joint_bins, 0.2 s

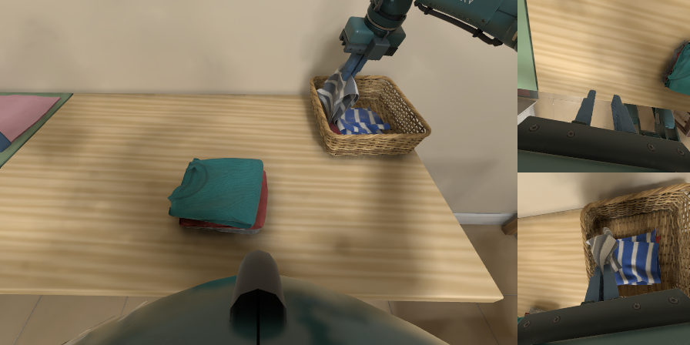R joints 100 27 -96 52 -80 76 -163, 668 -215 155, 28 16 -95, 14 -98 -12, 3. L joints 122 77 -99 113 -74 109 -148, 360 371 213, -1 1 -100, -9 -100 -1, 28. Torso joints 303. Base. Head 0 48. Camera 108 0 429, 67 0 -74, 0 -100 0

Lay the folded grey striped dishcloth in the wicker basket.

123 132 132 125 132 127 119 0 128 128 128 128 128 128 128 66 128 128 128 128 128 128
